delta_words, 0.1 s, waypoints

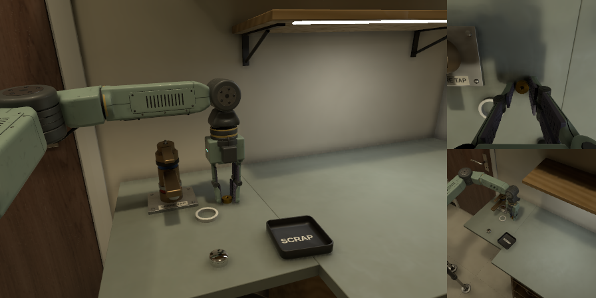R -5 317 613, 0 100 0, 96 0 27, 29. Camera 339, -1 31 95, 100 4 0

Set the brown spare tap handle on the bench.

R up 6 ccw 1
